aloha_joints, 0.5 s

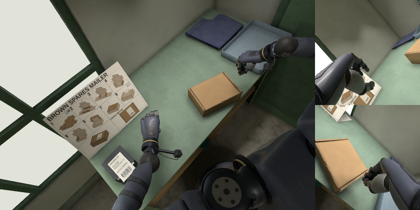R joints 58 68 -61 127 62 -61 31, 468 -208 961, 1 3 -100, 87 49 2, 0, tips 14 46 122, 21 51 126, 4 49 124, -13 51 122, -28 53 110. L joints 89 95 -124 136 125 24 -58, 446 263 976, 62 -26 -74, -65 36 -67, 17, tips 15 -24 124, 15 -70 125, 6 -43 74, -10 -40 66, -22 -39 60. Torso joints 694. Camera 69 321 1712, 51 -11 -86, -43 -89 -14
[1.549, 1.655, -2.160, 2.370, 2.178, 0.418, -1.015, 0.18, 0.015, -0.024, 0.124, 0.015, -0.070, 0.125, 0.006, -0.043, 0.074, -0.010, -0.040, 0.066, -0.022, -0.039, 0.060, 1.005, 1.181, -1.073, 2.223, 1.080, -1.072, 0.545, 0.00, 0.014, 0.046, 0.122, 0.021, 0.051, 0.126, 0.004, 0.049, 0.124, -0.013, 0.051, 0.122, -0.028, 0.053, 0.110, 0.694]

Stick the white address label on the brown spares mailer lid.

[1.189, 1.881, -2.200, 2.471, 1.767, 0.887, -0.806, 0.18, 0.015, -0.024, 0.124, 0.015, -0.070, 0.125, 0.006, -0.043, 0.074, -0.010, -0.040, 0.066, -0.022, -0.039, 0.059, 1.005, 1.180, -1.074, 2.222, 1.080, -1.072, 0.545, 0.00, 0.014, 0.042, 0.122, 0.022, 0.049, 0.125, 0.003, 0.050, 0.125, -0.013, 0.052, 0.122, -0.028, 0.052, 0.110, 0.694]
